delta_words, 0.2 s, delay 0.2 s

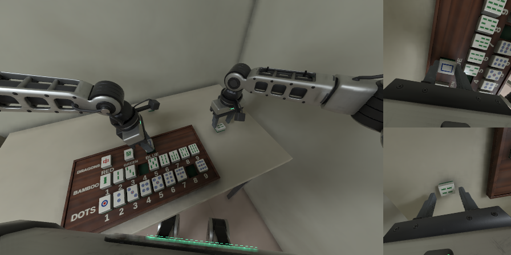R 124 395 358, -4 100 8, -92 0 -39, 56. L -154 384 248, 16 99 6, 37 0 -93, 39. Base. Head 5 50. Camera 440, 0 77 64, 100 0 0

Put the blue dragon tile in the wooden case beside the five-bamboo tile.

R down 20 near 1 tipaway 0 L down 19 tipaway 0 close 9 B500500500 E500499
